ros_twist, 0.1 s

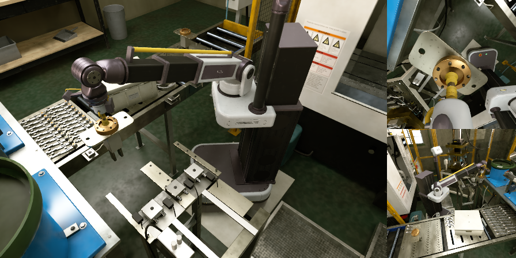R 568 476 355, 0 0 -100, 8 -100 0, 0. Camera 302 1089 928, -3 -71 -71, -100 4 0

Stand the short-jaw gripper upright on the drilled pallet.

twist: {linear: {x: 0.151, y: -0.253, z: 0.012}, angular: {x: 0.00, y: 0.01, z: -0.40}}
gripper: {position: 0.000}
